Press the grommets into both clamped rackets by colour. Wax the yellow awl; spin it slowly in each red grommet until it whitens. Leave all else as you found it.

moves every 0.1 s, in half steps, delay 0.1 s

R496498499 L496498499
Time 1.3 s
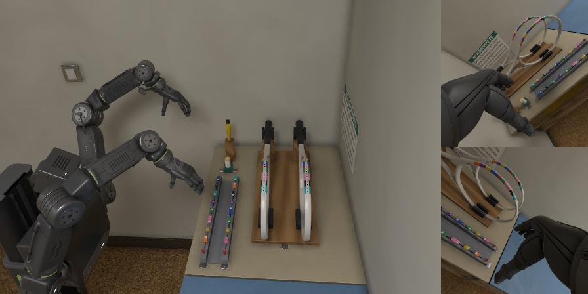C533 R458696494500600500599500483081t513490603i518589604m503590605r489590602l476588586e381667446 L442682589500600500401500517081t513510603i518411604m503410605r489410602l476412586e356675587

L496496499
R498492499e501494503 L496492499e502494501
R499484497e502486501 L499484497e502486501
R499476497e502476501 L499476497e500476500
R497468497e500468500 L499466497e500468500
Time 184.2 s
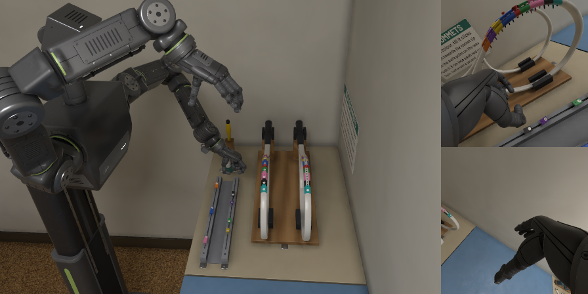C533 R491591432500600500598500478081t513490603i518589604m503590605r489590602l476588586e405567399 L496730549503597474401506511016t514480590i514440592m506463562r492466555l482467550e436645611

L489618530e514568473
L491596518e512560474
L495572509
L495554502t500498500i500503500
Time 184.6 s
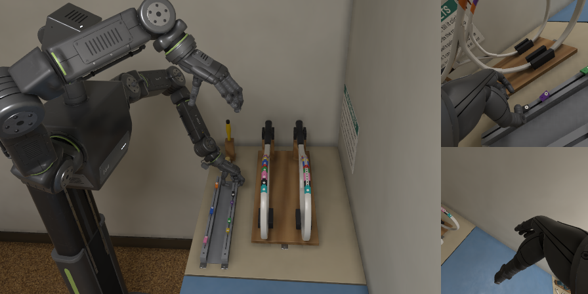C533 R491591432500600500598500478081t513490603i518589604m503590605r489590602l476588586e405567399 L494753556503598481401506512016t514480590i514440592m506463562r492466555l482467550e438656607

L497540501i500502499
L496530499t500496499i500504499m500500499r500500499l500500499
L498520499t500499500i500501500m500500501r500501500l501500500
Lt500499500i500502500m499500500l501500500
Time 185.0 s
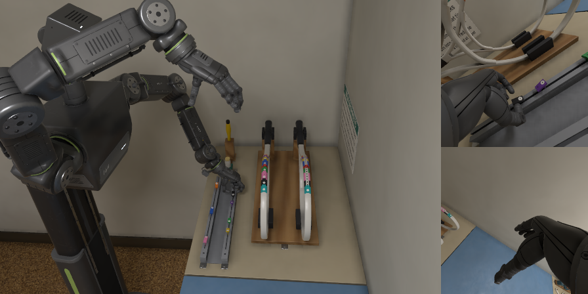C533 R491591432500600500598500478081t513490603i518589604m503590605r489590602l476588586e405567399 L494760557503598482401506512013t514479590i514442591m506463562r492466555l482467550e439662605

L498504499i500500501m500500501r500500501l500500501
Li500502500
Lt501496499i501505499m500500498r500499498l500500499
Lt501500500i500501500m499500500r500500499l501500500
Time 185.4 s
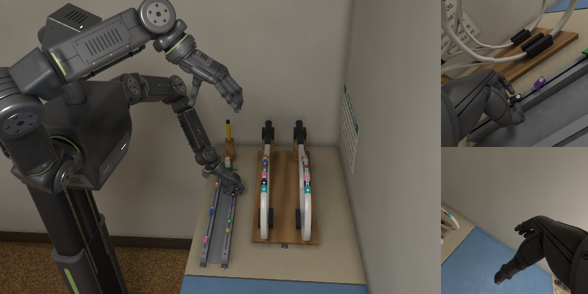C533 R491591432500600500598500478081t513490603i518589604m503590605r489590602l476588586e405567399 L493762557503598482401506512011t514477590i514444592m505463562r492466556l482467550e439663604

Lt500501500i500498500m500500501r500500501l501500500
Lm500500501r500500501l500500501
hold
hold
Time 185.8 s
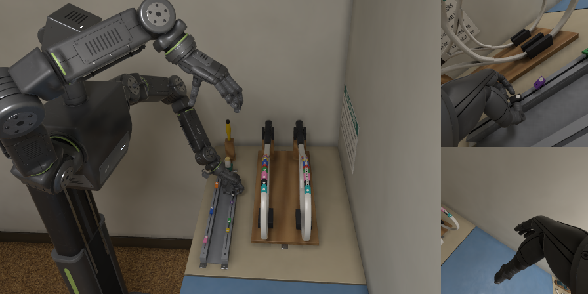C533 R491591432500600500598500478081t513490603i518589604m503590605r489590602l476588586e405567399 L494762557503598482401506512011t514477590i515444591m505463562r492466555l482467550e439663604

L499500497
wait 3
Lt500498500i500502500
Lt500496500i500505500
hold
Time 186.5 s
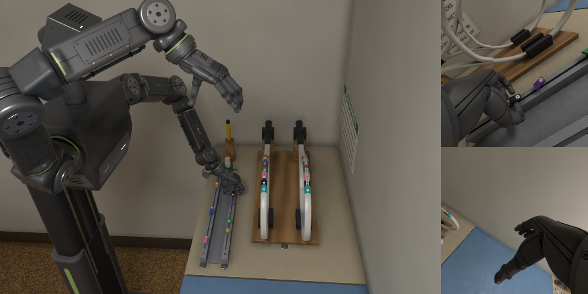C533 R491591432500600500598500478081t513490603i518589604m503590605r489590602l476588586e405567399 L494763556503598482401506512010t514476590i515445591m505463562r492466555l482467550e439663604

Lt500497500i500505500
Li500505500
Lt500498500i500505500
Lt500502500i500501500
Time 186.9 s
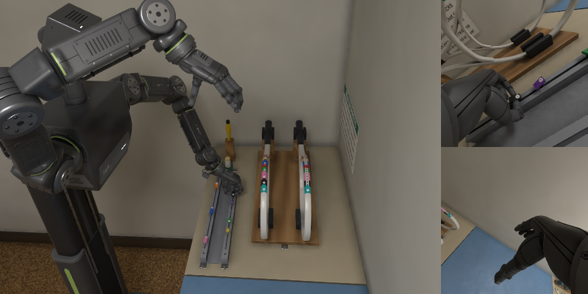C533 R491591432500600500598500478081t513490603i518589604m503590605r489590602l476588586e405567399 L494763556503598482401506512004t514473590i515450592m505463562r492466555l482467550e439663604

Lt500499499i500502498m500500499r500500499l500500499
Lt501496498i501504497m500500497r500500497l500500498
Ll501500498
L498496499t501495498i501505498m500500497l501500498
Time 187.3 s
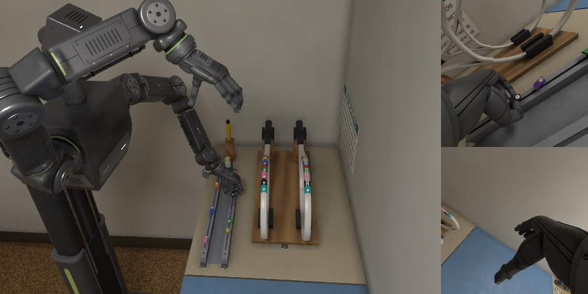C533 R491591432500600500598500478081t513490603i518589604m503590605r489590602l476588586e405567399 L494762556503598482401506512003t515473590i515452591m505463560r492466554l482467549e439663604

L498492499m500500497r500500498l501500498
L498488499r500500498
L499482497t501495498m500500497r500500498l500500498
L497474497r500500498l500500498
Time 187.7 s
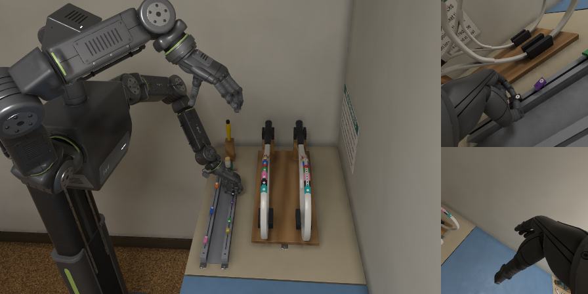C533 R491591432500600500598500478081t513490603i518589604m503590605r489590602l476588586e405567399 L494761556503598482401506512002t515473590i516452591m505463557r492466551l483467547e439663604

L497456497
L498436493t500495498m500500498r500500498l500499498
L502408484
L505384474
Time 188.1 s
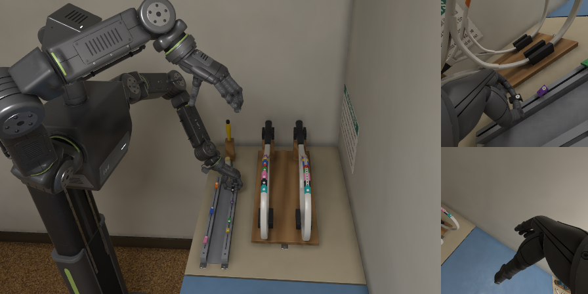C533 R491591432500600500598500478081t513490603i518589604m503590605r489590602l476588586e405567399 L494755556504598482401506512002t515472590i516452591m505463554r492466549l482466544e439659606

L507366462m500499499r500499499l500499499
L510358455
L516358446
L522358440
